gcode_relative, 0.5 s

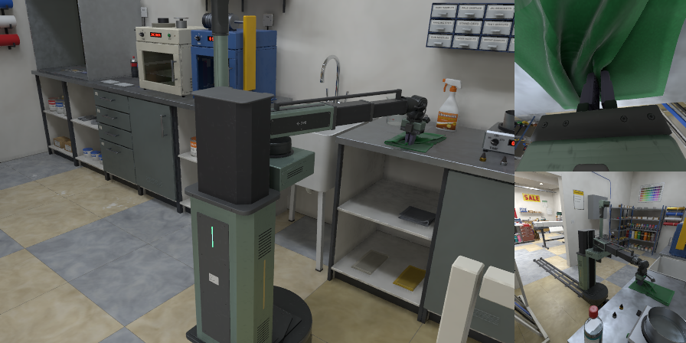R 759 -284 901, 0 6 -100, -11 -99 -6, 7. Base. Camera -1202 -900 1485, 74 57 -36, 62 -79 1

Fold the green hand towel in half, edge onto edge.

G91 G1 X-8.7 Y-25.2 Z12.4 A17.5 B-1.0 C1.2 S6.7
